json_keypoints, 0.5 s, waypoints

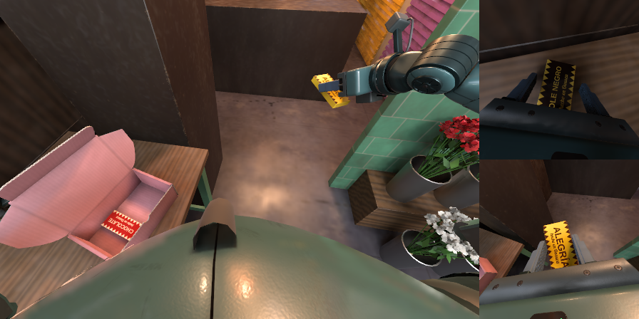R 514 -279 1136, 79 21 -58, 26 -96 1, 49. L 447 746 800, 45 49 -74, 73 -68 -1, 84. Base. Head -5 52. Camera 104 -7 1386, 62 -6 -78, -9 -100 0
{"right": {"points": [419.8, -303.8, 1205.7, 505.2, -245.3, 1135.8, 523.4, -312.3, 1136.5]}, "left": {"points": [393.1, 686.8, 889.2, 485.2, 710.3, 799.5, 409.7, 781.2, 800.3]}, "base": [0.0, 0.0, 0.000], "head": [-0.092, 0.902]}

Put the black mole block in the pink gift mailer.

{"right": {"points": [419.7, -303.6, 1205.8, 506.5, -249.9, 1136.0, 522.1, -307.5, 1136.6]}, "left": {"points": [393.6, 686.5, 888.7, 474.2, 721.4, 799.2, 420.8, 770.7, 799.8]}, "base": [0.0, -0.1, 0.000]}
